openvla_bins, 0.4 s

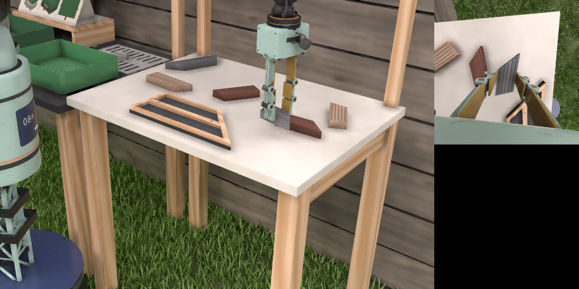R 173 -102 1624, -1 90 44, -78 27 -57, 54. Base. Camera 726, 2 -89 -45

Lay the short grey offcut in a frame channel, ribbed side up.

68 109 162 129 114 121 64 128 128 128
